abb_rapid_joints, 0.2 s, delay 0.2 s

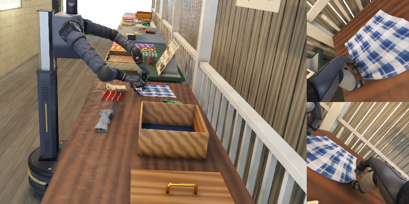R joints 48 33 -94 113 -20 -82 97, 511 -78 34, 47 -1 -88, 88 -2 47, 26, tips 15 26 124, 24 67 125, 6 68 125, -10 40 66, -21 39 59. L joints 71 41 -94 98 51 -65 66, 541 162 34, -23 1 -97, -97 3 23, 26, tips 15 -26 124, 24 -68 125, 6 -67 125, -10 -40 66, -21 -39 59. Torso joints 695. Base. Camera 325 -2143 686, 13 93 -33, 99 -11 8
T_ROB_R: MoveAbsJ [47.9,33.3,-93.7,112.7,-19.6,-82.0,96.9], vmax, fine, tool0;
T_ROB_R: g_MoveTo 26.5;
T_ROB_R: Set_thumb [15.3,26.1,124.4];
T_ROB_R: Set_index [23.6,67.4,125.1];
T_ROB_R: Set_middle [6.0,67.7,124.9];
T_ROB_R: Set_ring [-9.8,40.1,65.7];
T_ROB_R: Set_little [-21.4,39.2,59.5];
T_ROB_L: MoveAbsJ [70.7,41.1,-93.7,98.2,50.6,-64.9,65.6], vmax, fine, tool0;
T_ROB_L: g_MoveTo 26.0;
T_ROB_L: Set_thumb [15.0,-26.4,124.0];
T_ROB_L: Set_index [23.9,-67.5,125.2];
T_ROB_L: Set_middle [6.4,-67.2,125.4];
T_ROB_L: Set_ring [-9.5,-40.5,65.7];
T_ROB_L: Set_little [-21.5,-38.9,59.3];
Set_torso [695.1];
Set_base [0.0,0.0,0.0];

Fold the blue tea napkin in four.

T_ROB_R: MoveAbsJ [53.5,34.5,-88.2,116.9,-2.0,-83.4,89.5], vmax, fine, tool0;
T_ROB_R: g_MoveTo 26.6;
T_ROB_R: Set_thumb [15.3,26.2,124.4];
T_ROB_R: Set_index [23.6,67.3,125.1];
T_ROB_R: Set_middle [5.9,68.1,125.6];
T_ROB_R: Set_ring [-9.9,40.0,65.8];
T_ROB_R: Set_little [-20.8,38.6,59.5];
T_ROB_L: MoveAbsJ [72.7,42.8,-92.2,102.1,48.2,-66.5,67.3], vmax, fine, tool0;
T_ROB_L: g_MoveTo 25.9;
T_ROB_L: Set_thumb [14.9,-26.6,124.0];
T_ROB_L: Set_index [24.0,-67.6,125.2];
T_ROB_L: Set_middle [6.6,-67.1,125.3];
T_ROB_L: Set_ring [-9.5,-40.5,65.8];
T_ROB_L: Set_little [-20.9,-38.7,59.1];
Set_base [-0.1,0.0,0.0];
